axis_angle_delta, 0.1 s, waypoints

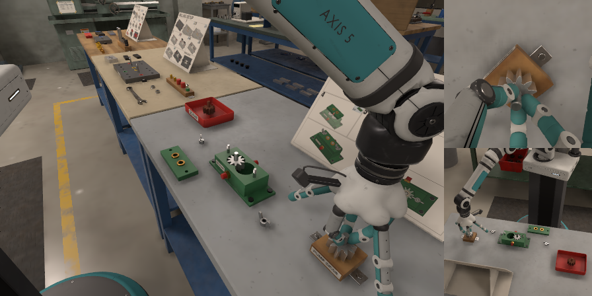R 711 -231 61, 0 0 -100, 100 8 0, 5, tips 0 -12 147, 107 -35 134, 6 8 148, -6 9 147, -104 -34 137. Base. Camera 422 -411 432, 26 78 -57, 95 -31 0

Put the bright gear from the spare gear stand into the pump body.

position: -0.2 0.5 4.4; rotation: -0.21 -0.62 0.75 0.4; gripper: 0.0; thumb: 0.0 2.1 -1.4; index: -0.6 0.2 0.5; middle: -1.1 -1.5 -1.3; ring: 1.1 -1.8 -1.3; little: 0.3 0.1 0.3
base: 0.0 0.0 0.0
